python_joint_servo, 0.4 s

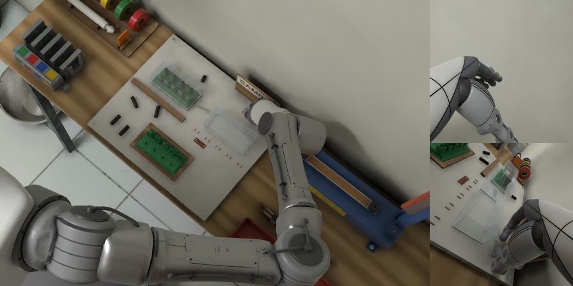R joints 30 66 -54 95 100 -37 -64, 576 -370 14, 16 0 -99, 27 96 4, 5, tips 17 36 122, 19 66 122, 7 48 69, -11 46 62. L joints 73 53 -2 139 -120 88 -65, 443 53 699, 36 -89 -28, -91 -26 -33, 104, tips 9 10 133, 25 -112 135, 7 -113 135, -11 -113 131. Torso joints 880. Camera -13 -516 1665, 29 13 -95, 44 -90 1
right.servo_j([0.529, 1.158, -0.946, 1.655, 1.750, -0.647, -1.121])
right.gripper.move(0.005)
right.move_thumb(0.017, 0.036, 0.122)
right.move_index(0.019, 0.066, 0.122)
right.move_middle(0.007, 0.048, 0.069)
right.move_ring(-0.011, 0.046, 0.062)
left.servo_j([1.282, 0.924, -0.033, 2.431, -2.097, 1.538, -1.127])
left.gripper.move(0.104)
left.move_thumb(0.009, 0.010, 0.133)
left.move_index(0.025, -0.112, 0.135)
left.move_middle(0.007, -0.113, 0.135)
left.move_ring(-0.011, -0.113, 0.131)
torso.move(0.880)

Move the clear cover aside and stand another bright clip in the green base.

right.servo_j([0.534, 1.173, -0.940, 1.672, 1.752, -0.655, -1.107])
right.gripper.move(0.000)
right.move_thumb(0.018, 0.041, 0.122)
right.move_index(0.019, 0.062, 0.124)
right.move_middle(0.007, 0.047, 0.080)
right.move_ring(-0.011, 0.044, 0.072)
